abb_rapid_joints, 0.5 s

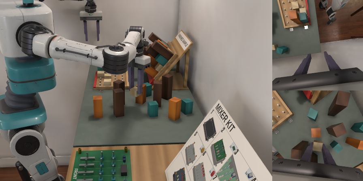R joints 80 47 -81 103 -96 93 30, 461 -215 91, 1 0 -100, 43 -90 0, 37. L joints 122 66 -122 91 -78 87 -89, 463 427 168, 0 0 -100, -93 36 0, 58. Torso joints 394. Camera -79 -1379 675, 38 82 -42, 91 -42 1
T_ROB_R: MoveAbsJ [80.4,46.5,-80.9,103.1,-96.0,93.1,30.3], vmax, fine, tool0;
T_ROB_R: g_MoveTo 36.8;
T_ROB_L: MoveAbsJ [122.1,65.9,-122.1,91.1,-77.8,87.4,-89.5], vmax, fine, tool0;
T_ROB_L: g_MoveTo 58.0;
Set_torso [393.9];

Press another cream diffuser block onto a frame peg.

T_ROB_R: MoveAbsJ [84.5,30.0,-79.5,94.5,-94.3,97.8,54.1], vmax, fine, tool0;
T_ROB_R: g_MoveTo 27.1;
T_ROB_L: MoveAbsJ [122.2,65.9,-122.1,91.2,-77.8,87.4,-89.4], vmax, fine, tool0;
